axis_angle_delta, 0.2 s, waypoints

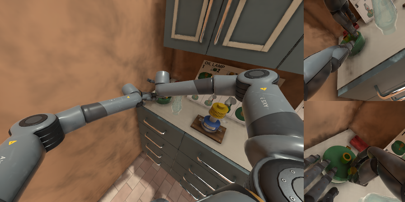R 669 -282 73, 4 -3 -100, 63 -77 4, 23, tips 17 27 124, 25 66 124, 6 66 125, -13 40 67. L 651 -144 27, 7 -9 -99, -58 81 -11, 29, tips 58 -103 74, 34 -144 95, 6 -153 101, -22 -144 97. Base. Head -16 41. Camera 128 -22 533, 73 -21 -66, -27 -96 0

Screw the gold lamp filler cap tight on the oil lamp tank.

right position: 0.2 -0.1 -0.2; rotation: 0.01 0.03 -1.00 15.0; gripper: 0.8; thumb: 0.2 1.5 -0.4; index: -0.1 -0.8 -0.2; middle: 0.0 -0.6 -0.3; ring: 0.0 0.0 -0.2
left position: -0.1 0.4 -1.3; rotation: 0.74 0.66 0.09 3.8; gripper: 1.4; thumb: 0.0 0.0 0.0; index: 0.0 0.0 0.1; middle: 0.0 1.8 1.7; ring: 0.0 0.0 -0.1
